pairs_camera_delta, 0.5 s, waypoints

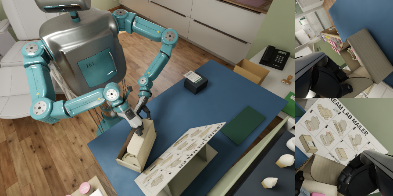R -49 145 784, 6 63 78, 68 55 -49, 0, tips 14 41 120, 20 51 120, 4 59 121. L 3 131 888, 53 81 -25, 85 -51 14, 0, tips 15 -38 124, 20 -51 126, 3 -48 125. Base. Camera 898, -6 -63 -77

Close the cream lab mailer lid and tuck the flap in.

R: position x=+1 y=+1 z=+1 rotation rx=-0.1 ry=+0.0 rz=+0.1 grip=+7 thumb thumb_x=+1 thumb_y=-6 thumb_z=+3 index index_x=+1 index_y=+10 index_z=+5 middle middle_x=+0 middle_y=+3 middle_z=+3 | L: position x=-2 y=+0 z=+2 rotation rx=+0.3 ry=+0.2 rz=+0.2 thumb thumb_x=-2 thumb_y=-27 thumb_z=-13 index index_x=-2 index_y=+21 index_z=-11 middle middle_x=+2 middle_y=+7 middle_z=-4 | base forward=+0 left=+0 turn_left=+0.0
